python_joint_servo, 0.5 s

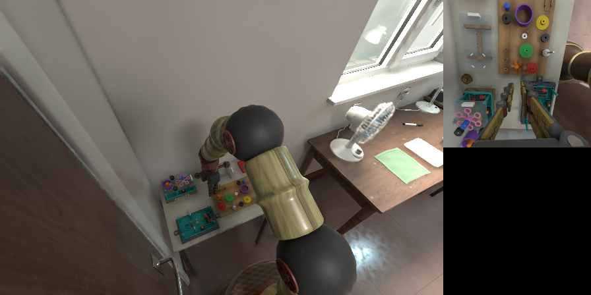R joints -15 19 36 93 1 33 -94, 547 142 117, -1 0 -100, -95 -32 1, 16. Torso joints 265. Camera 56 180 976, 66 -12 -74, -17 -99 0
arm.servo_j([-0.262, 0.326, 0.625, 1.627, 0.014, 0.570, -1.646])
arm.gripper.move(0.016)
torso.move(0.265)

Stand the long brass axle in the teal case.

arm.servo_j([-0.175, 0.405, 0.596, 1.532, -0.004, 0.609, -1.718])
